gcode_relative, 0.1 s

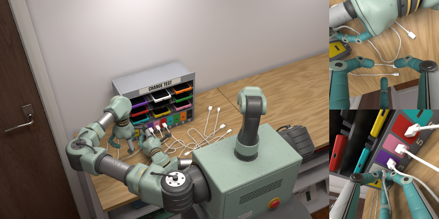R 616 108 48, 99 -6 -12, -12 1 -99, 2, tips 0 -12 144, 4 6 144, -6 6 144. L 535 225 87, 0 0 -100, -99 -11 0, 48, tips 0 32 133, 28 -16 132, -27 -16 133. Base. Camera -544 495 1253, 69 -30 -66, -42 -91 -3

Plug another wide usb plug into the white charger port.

T1 G91 G1 X-6.9 Y0.6 Z1.8 A0.0 B0.0 C0.0 S33.4
T1 M100 (thumb) 0.0 -29.6 7.0
T1 M100 (index) 33.6 19.5 11.5
T1 M100 (middle) -33.1 19.1 11.5
T2 G91 G1 X-5.4 Y12.6 Z-6.2 A0.0 B0.0 C-6.4 S47.6
